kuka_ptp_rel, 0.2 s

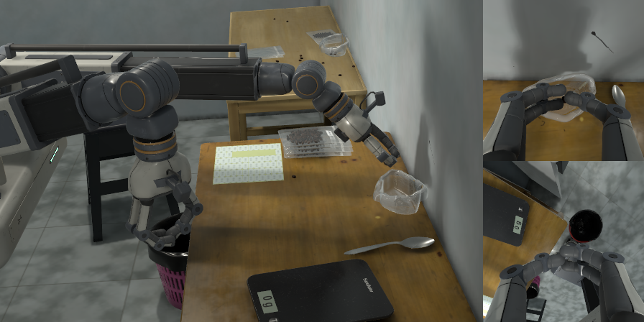R joints 32 109 97 1 -109 114, 468 -427 192, 0 1 -100, -83 -56 -1, 0, tips 0 -6 129, 12 3 130, -12 4 130. L joints -12 90 261 0 -46 100, 883 -13 94, 68 -15 -72, -9 -99 13, 0, tips 0 10 130, 12 -4 129, -12 -7 131. Torso joints 463. Camera 615 -1352 766, -3 90 -44, 100 0 -7

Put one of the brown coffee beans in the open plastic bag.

L: PTP_REL {A1 -0.20, A2 -1.57, A3 3.7, A4 -0.19, A5 1.57, A6 0.28}
